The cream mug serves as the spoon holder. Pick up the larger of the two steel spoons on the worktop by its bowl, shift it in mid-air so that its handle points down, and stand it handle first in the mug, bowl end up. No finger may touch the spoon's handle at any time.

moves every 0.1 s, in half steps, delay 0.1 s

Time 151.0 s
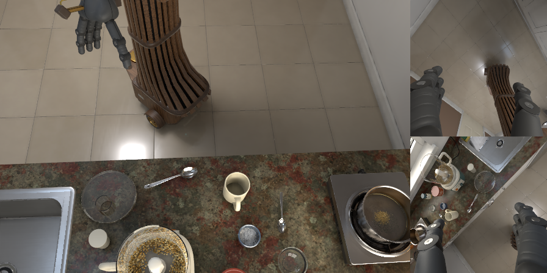C563 R447659387502590457424530558126t500425645i523574647m500574647r477574647e379651444 L610702559500600500434500425126t500576645i523426647m500426647r477426647e570603624

hold
Ri500503499r500503499
Ri500511495r500511495
Ri500517491r500517491
Ri500521487r500521487
Ri500517489r500517489
Ri500512492r500512492
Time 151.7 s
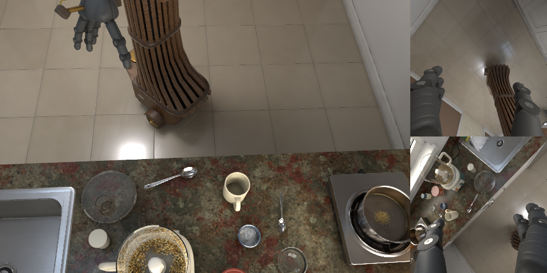C563 R447659387502590457424530558126t500424645i523597634m500574647r477597634e379651444 L610702559500600500434500425126t500576645i523426647m500426647r477426647e570603624

Ri500508494r500508494
hold
Rt500501500m500499500
R504508496502502498500t500509500m500491500
R512522492504506494500t500512500m500488500
R520540484508510492500t500511500m500489500
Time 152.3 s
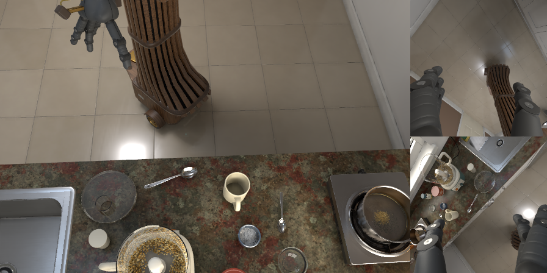C563 R447660387503590457425530559122t500429646i523603629m500568647r477603629e380653442 L610702559500600500434500425126t500576645i523426647m500426647r477426647e570603624

R525554477512512488500t500509499m500490499
R531562477514514486500t500507499m500489499
R533564477514516488500t500507500m500489500e525556473
R531562479514516488500t500507500m500488500e529558473
R532562481512516486500t500507500m500487500e527554479
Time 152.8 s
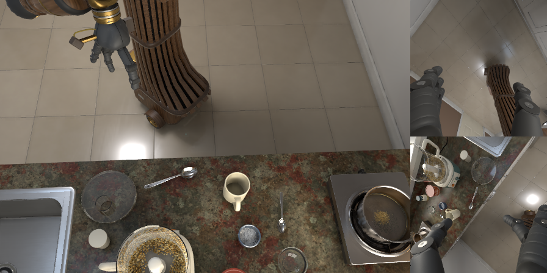C563 R455676381509594468438530572092t500442645i523603629m500551647r477603629e387669434 L610702559500600500434500425126t500576645i523426647m500426647r477426647e570603624

R531562479512516488500t500508500m500488500e524552483
R531562479514514488500t500508500m500488500e528554483
R533562477512516486500t500509500m500488500e532554485
R533562477512516488500t500509500m500494500e532560487
R531560479512516488500t500510500m500495500e534556489
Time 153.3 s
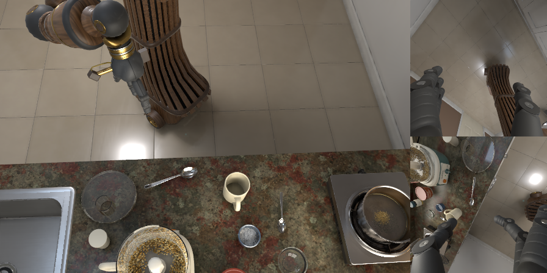C563 R465694375517596477454528584064t500452645i523603629m500533647r477603629e396684430 L610702559500600500434500425126t500576645i523426647m500426647r477426647e570603624

R531560479512516488500t500509500m500496500e532552493
R531562479512516488500t500511500
R533562477512516488500t500511500
R533564477512516490500t500506499i500499501m500490498r500499501
R533562479512516490500t500519495i500497503m500470489r500497503
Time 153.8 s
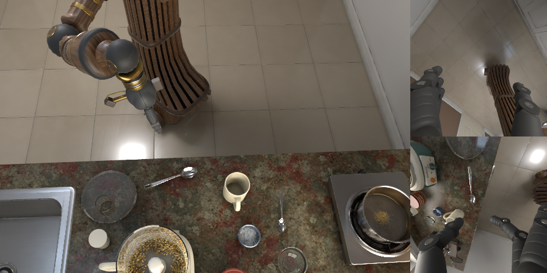C563 R474711369525596486470522593046t500465645i523603629m500529647r477603629e406699428 L610702559500600500434500425126t500576645i523426647m500426647r477426647e570603624

R534562481512516488500t500505499i500499500m500494499r500499500
R532562481512516488500t500501500i500501499m500510502r500501499
R532562481512516490500t500495502
R533562479512518490500
R533562479512518488500
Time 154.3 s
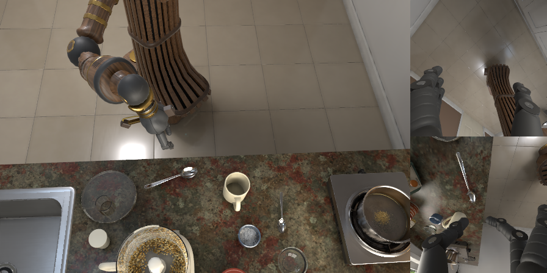C563 R483729364534594493487512598037t500471644i523603629m500526646r477603629e416711429 L610702559500600500434500425126t500576645i523426647m500426647r477426647e570603624

R533562479512518488500
R531562479510518490500
R532560481510518490500
R530556483510516490500 L498498502
R530552483508514492500
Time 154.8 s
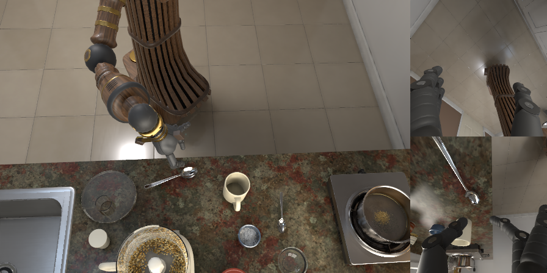C563 R492746358543590497505501600041t500470645i523603629m500528646r477603629e426718431 L610702559500600500434500425126t500576645i523426647m500426647r477426647e570603624

R524542487506512494500
R518530494504508494500
R508518496502506496500
hold
hold
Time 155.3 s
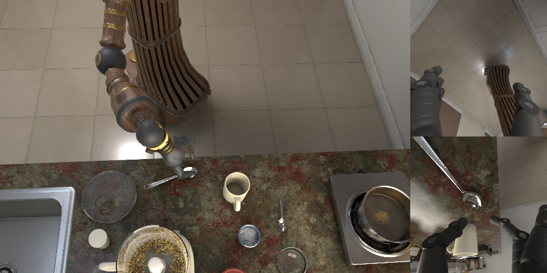C563 R497756355547588497513496599041t500470645i523603629m500528646r477603629e430720431 L610702559500600500434500425126t500576645i523426647m500426647r477426647e570603624

hold
hold
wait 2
R496498500
hold
R498498502
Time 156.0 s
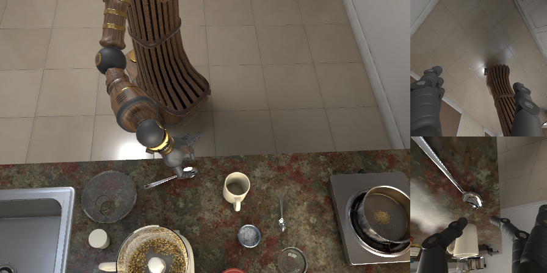C563 R497755355547588497513496599041t500470645i523603629m500528646r477603629e430720431 L610702559500600500434500425126t500576645i523426647m500426647r477426647e570603624

hold
hold
R496514498500502500500
R494530498500504500500
R496534500500506500500
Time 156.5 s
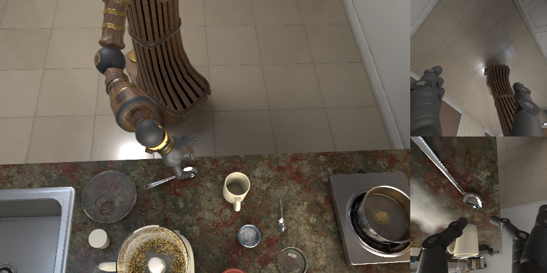C563 R496758355547588496515496599041t500470645i523603629m500528646r477603629e429721432 L610702559500600500434500425126t500576645i523426647m500426647r477426647e570603624

R498530498500506500500
R498526500
R498524500
R500518502 L500500504
R498510504
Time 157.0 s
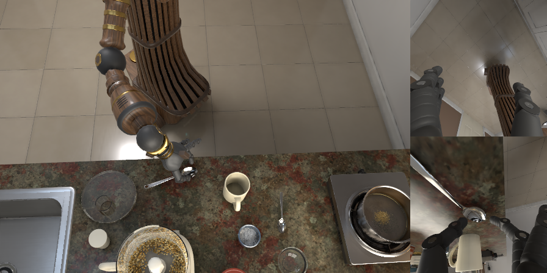C563 R496766355547588495517496598041t500470645i523603629m500528646r477603629e430724434 L610702559500600500434500425126t500576645i523426647m500426647r477426647e570604625

R498506502 L498498502
R500506498 L500500498
R500504496 L502500494
hold
hold
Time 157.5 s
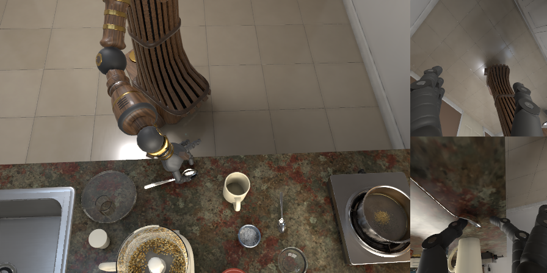C563 R496767355547588495518496598041t500470645i523603629m500528646r477603629e430724434 L610702559500600500434500425126t500576645i523426647m500426647r477426647e570603623

hold
hold
hold
R504500502
hold
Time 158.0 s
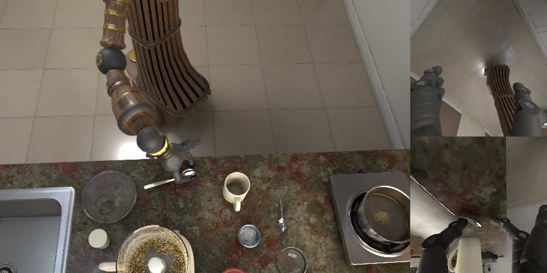C563 R496767355547588495518496598041t500470645i523603629m500528646r477603629e430724434 L610702559500600500434500425126t500576645i523426647m500426647r477426647e570603624

hold
hold
R500502498t500505500m500496501
R500506496
R500504496t500505500m500496500
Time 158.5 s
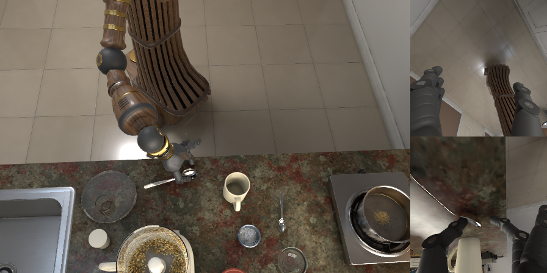C563 R496767355547588495517496598038t500472645i523603629m500527647r477603629e430724434 L610702559500600500434500425126t500576645i523426647m500426647r477426647e570603624

R498502498t500505500m500494500
R498502498t500505500m500494500
R498502496t500505500
R500502496t500505500m500494500
R500502496t500505500m500494500
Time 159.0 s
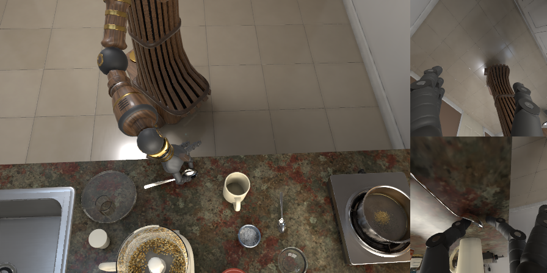C563 R496768353547588495517497598023t500478645i523603629m500519647r477603629e431723433 L610702559500600500434500425126t500576645i523426647m500426647r477426647e570603624

Rt500505500m500494500
R500502498t500502500m500494500
Rt500508497i500498501m500487495r500498501
R496502500t500523489i500496504m500466480r500496504
R500502500t500535478i500494505m500454461r500494505
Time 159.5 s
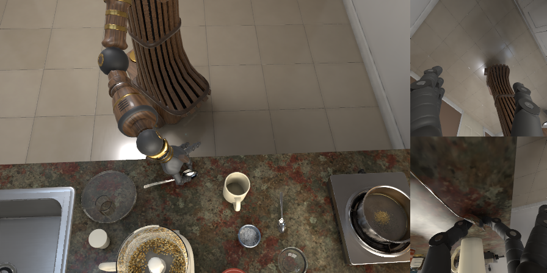C563 R496768353547588495518497598009t500483644i523601630m500509645r477601630e431723433 L610702559500600500434500425126t500576645i523426647m500426647r477426647e570603624

Rt500533477i500494505m500459462r500494505
Rt500529482i500494505m500464471r500494505
Rt500524488i500494505m500470480r500494505
R500496502t500518492i500493505m500476487r500493505
R498496502t500513495i500493505m500483491r500493505
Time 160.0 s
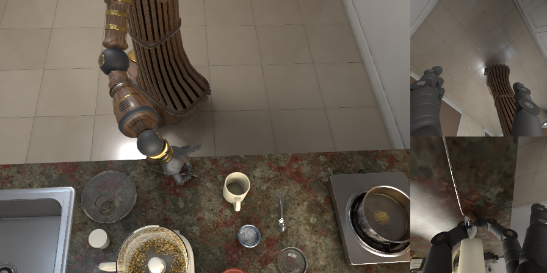C563 R496768353547588495517496598000t500489642i523594637m500503642r477594637e432723433 L610702559500600500434500425126t500576645i523426647m500426647r477426647e570604624

R498496500i500494504m500482490r500494504
R498492498
R498480500t500515493m500481489
R500466500 L500500500
R502446500500502500500
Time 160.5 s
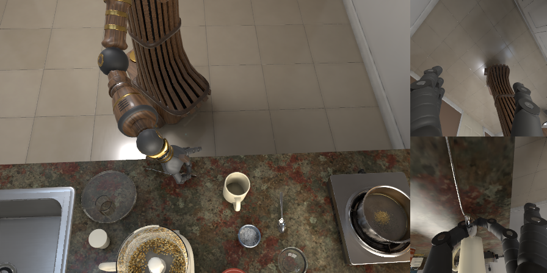C563 R496765353547588495517496598000t500488643i523587641m500503643r477587641e431722432 L610702559500600500434500425126t500576645i523426647m500426647r477426647e570603624

R504428500498506498500
R508414498498508498500
R510406496498510498500
R514400496498512496500t500519490m500475485 L500500502
R512400498498514496500t500523487m500471480 L498498504
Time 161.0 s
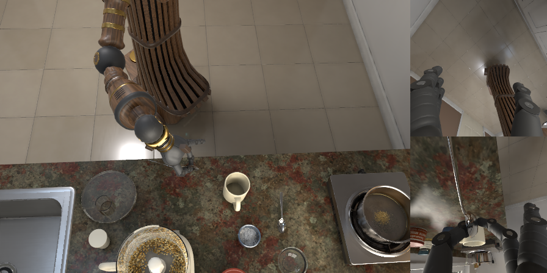C563 R499740352548587489526498597000t500488643i523587641m500503643r477587641e430716429 L610702559500600500434500425126t500576645i523426647m500426647r477426647e570603624

R510410496498512496500t500526484m500466475 L498498502
R510424494498512496500t500529482m500462470 L500500498
R510442494498510496500t500532478m500459464 L502500494
R506460494498506498500t500533477m500458462
R502478498
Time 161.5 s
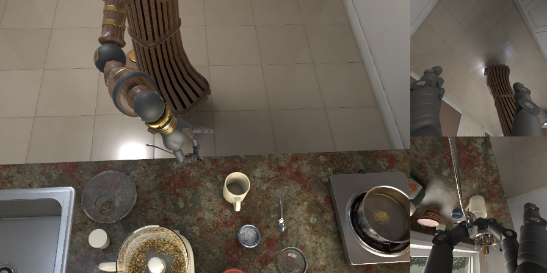C563 R501722350549585483535499594000t500489642i523587641m500503642r477587641e433711425 L610702559500600500434500425126t500576645i523426647m500426647r477426647e570603623

R500490502500502500500
hold
R502500502t500529481m500462469
Rt500524486i500496502m500468477r500496502 L500500502
R502498500t500519490i500494503m500474484r500494503
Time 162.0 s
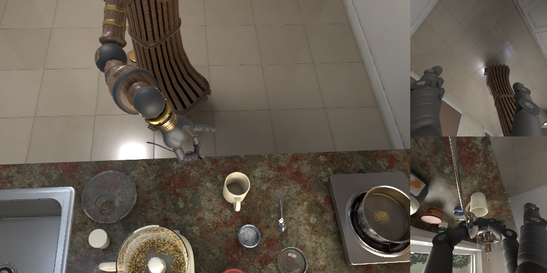C563 R502720350549585482536499593000t500490642i523587641m500503643r477587641e434711425 L610702559500600500434500425126t500576645i523426647m500426647r477426647e570603624

Rt500514494i500494504m500482491r500494504
Rt500508497i500494503m500490496r500494503 L498498502
R498496502t500506498i500498501m500492497r500498501
R500498502i500502498m500493497r500502498
R502500500t500506497i500503498m500493497r500503498
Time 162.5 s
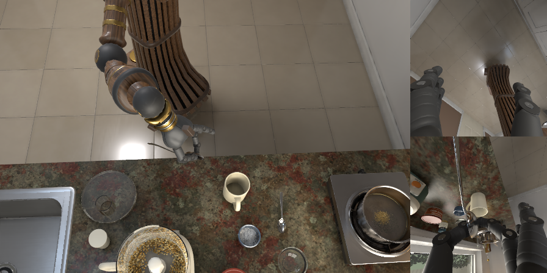C563 R501720350549585482536499593000t500488644i523579646m500504644r477579646e433710425 L610701559500600500434500425126t500576645i523426647m500426647r477426647e570604624

Ri500501499m500494497r500501499
Ri500498501m500493497r500498501
Rt500506498i500498501r500498501
R498498500
R498498500i500499500r500499500
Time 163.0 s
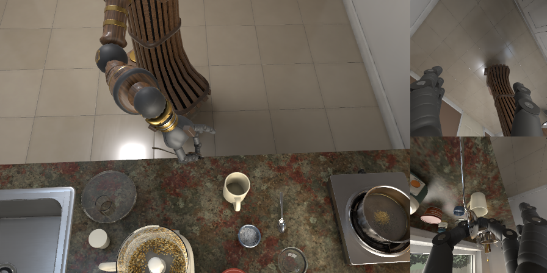C563 R502720350549585482536499593000t500488643i523580645m500505644r477580645e434710425 L610702559500600500434500425126t500576645i523426647m500426647r477426647e570603624

R498498500
Ri500499500r500499500
hold
R508484496500502500500t500505499i500499500m500494498r500499500
R526460491498506498500t500504499m500495499
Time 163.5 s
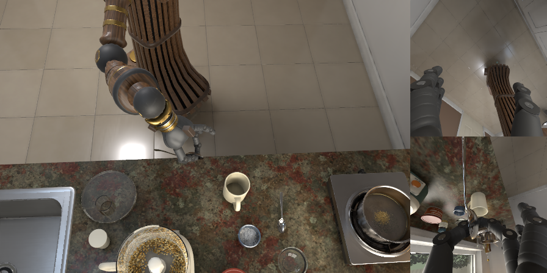C563 R502720350549585482536499593000t500488644i523578645m500505644r477578645e435710425 L610702559500600500434500425126t500576645i523426647m500426647r477426647e570603624

R544440487496512496500t500503499i500501500m500496499r500501500
R556434481496516496500i500503499r500503499
R565440472498518496500i500504498m500495498r500504498
R569452470498518496500t500503499i500504498r500504498
R569464472496518496500t500504499m500494497
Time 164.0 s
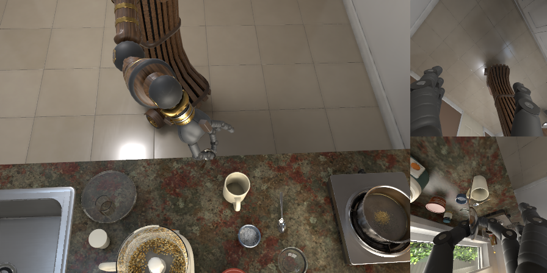C563 R516704344549583474547499588000t500489644i523580644m500506646r477580644e456701422 L610702559500600500434500425126t500576645i523426647m500426647r477426647e570603623

R565474476494518494500i500501500m500492497r500501500
R556482481494516494500t500505498i500498501m500491496r500498501
R552492485496514496500t500506498i500496502m500490496r500496502 L496498506
R538498489498508498500t500507497m500489495
R520502494
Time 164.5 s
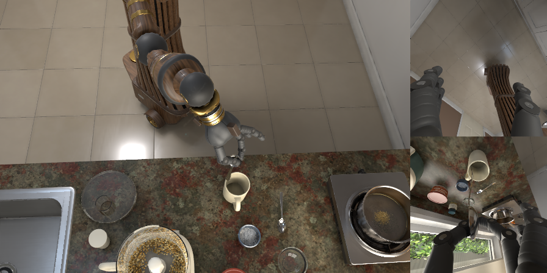C563 R532699338548580465560500580000t500489644i523580644m500505645r477580644e470695424 L609701559500600500434500425126t500576645i523426647m500426647r477426647e570603624

R506500498t500504498i500498501m500493496r500498501
Rt500502499i500501499m500496498r500501499
Ri500504498r500504498
Ri500507497r500507497
R498502500i500506497r500506497
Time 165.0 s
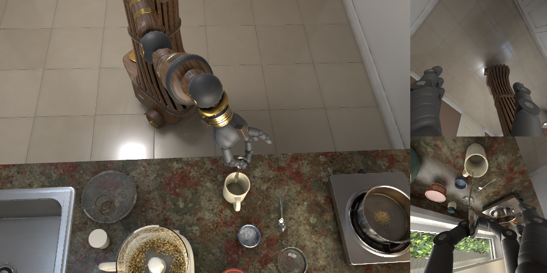C563 R534700337548580464560500580000t500488644i523581644m500506645r477581644e470694424 L610702559500600500434500425126t500576645i523426647m500426647r477426647e570603624

R508512502
R518522504i500503498r500503498
R518534502
R514544500
R512558496
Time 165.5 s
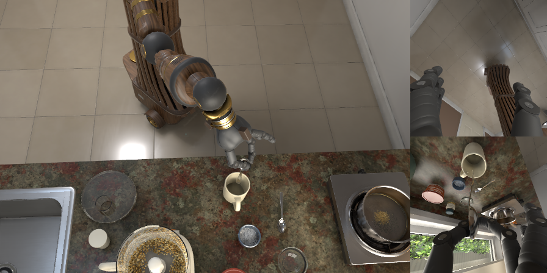C563 R537706337548580464560500580000t500488644i523587641m500506645r477587641e472698426 L610702559500600500434500425126t500576645i523426647m500426647r477426647e570603624

R514566490
R523566479
R533558471
R533546473m500495498
R527538477t500504499i500499501m500494497r500499501
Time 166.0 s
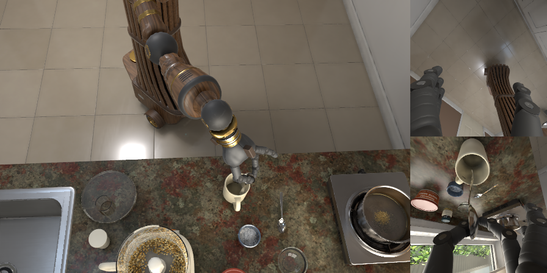C563 R543723332548580464560500580000t500488644i523587640m500506645r477587640e477694427 L610702559500600500434500425126t500576645i523426647m500426647r477426647e570603624

R520534484i500496502m500492496r500496502
R508532492t500505498i500495503m500491496r500495503 L498498502
R500532496t500506497m500490495
R498530498t500505498i500495502m500492496r500495502
R500518500t500502499i500497501m500496498r500497501
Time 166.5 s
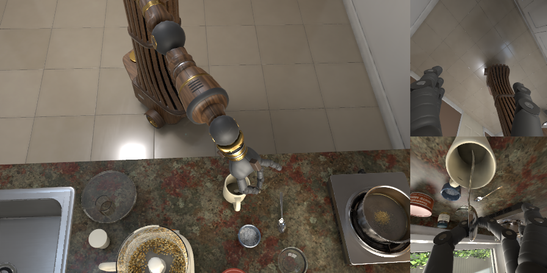C563 R547733329548580464560500580000t500489644i523583643m500505645r477583643e480686426 L610702559500600500434500425126t500576645i523426647m500426647r477426647e570603624

R500508500i500501499r500501499
Ri500505498r500505498
Ri500506497r500506497
hold
Rt500501500i500500499m500498499r500500499
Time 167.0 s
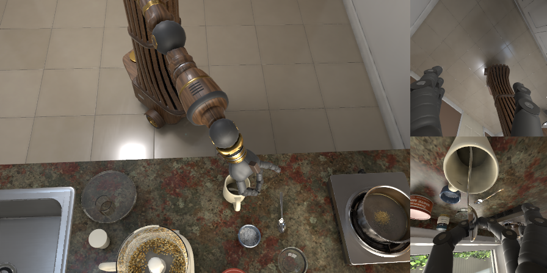C563 R547735329548580464560500580000t500488644i523586641m500505645r477586641e480686426 L610702559500600500434500425126t500576645i523426647m500426647r477426647e570603624

R500502500t500501500i500497501m500499500r500497501
Rt500498500m500501500
Rt500497500m500503500
Rt500496500i500499501m500504500r500499501
Rt500492500i500505498m500510500r500505498
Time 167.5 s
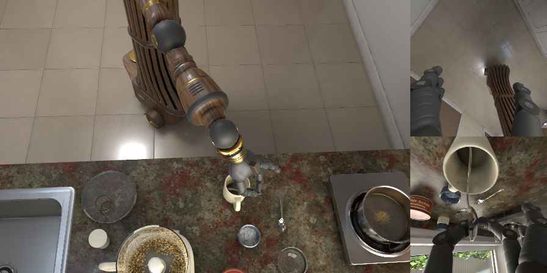C563 R547735329548580464560500580005t500485645i523583642m500508645r477583642e480685426 L610702559500600500434500425126t500576645i523426647m500426647r477426647e570603624

R500498500t500484500i500510494m500519501r500510494
R500496500t500478500i500513492m500525501r500513492
R498490502t500483500i500513491r500513491
R494482504i500510492r500510492
R490468506i500506495
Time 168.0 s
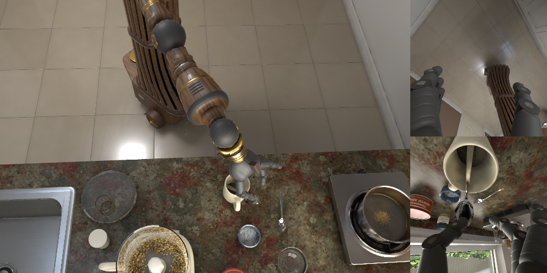C563 R546733329548580464560500580051t500465645i523599632m500533646r477599632e479688426 L610702559500600500434500425126t500576645i523426647m500426647r477426647e570603624

R488450508r500503497
R486436510
R484426512
R484426512r500501499
R486432510
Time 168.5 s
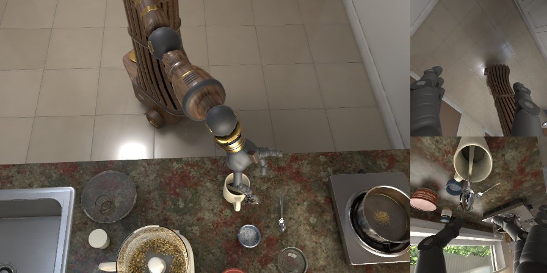C563 R543718332548580464560500580055t500463645i523602629m500535646r477602630e476692426 L610702559500600500434500425126t500576645i523426647m500426647r477426647e570603624

R488444508
R490456506
R492470504
hold
hold
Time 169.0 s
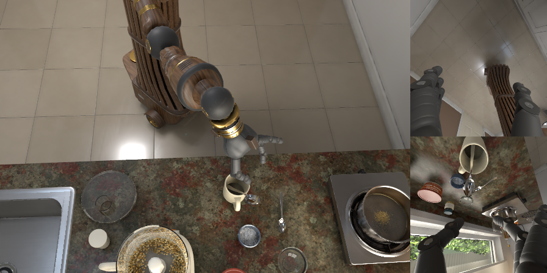C563 R540706333548580464560500580055t500463645i523602629m500535646r477602629e475690425 L610702559500600500434500425126t500576645i523426647m500426647r477426647e570603624

hold
hold
hold
R502498502
hold
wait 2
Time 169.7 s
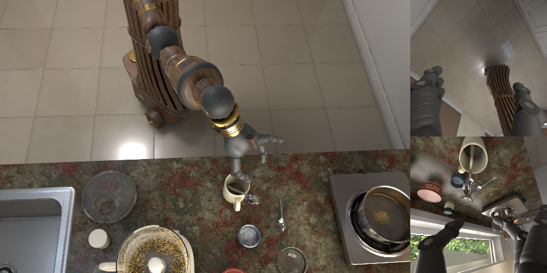C563 R541706333548580464560500580055t500463645i523602629m500535646r477602629e476690425 L610702559500600500434500425126t500576645i523426647m500426647r477426647e570603624

hold
hold
hold
hold
hold
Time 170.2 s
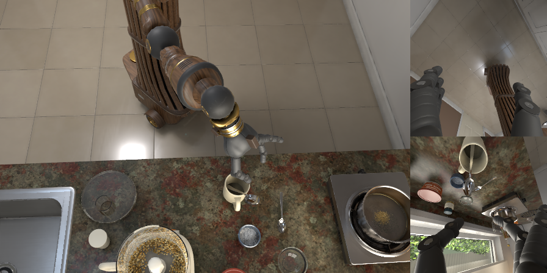C563 R541706333548580464560500580055t500463645i523602629m500535646r477602629e476690425 L610702559500600500434500425126t500576645i523426647m500426647r477426647e570603624

hold
hold
hold
hold
hold
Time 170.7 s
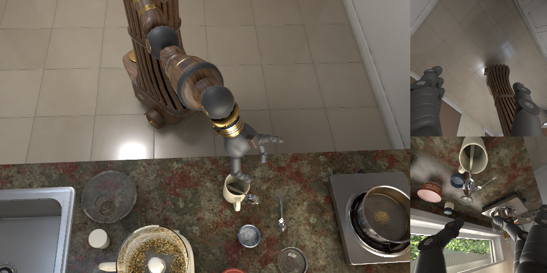C563 R541706333548580464560500580055t500463645i523602629m500535646r477602629e476690425 L610702559500600500434500425126t500576645i523426647m500426647r477426647e570603624

done
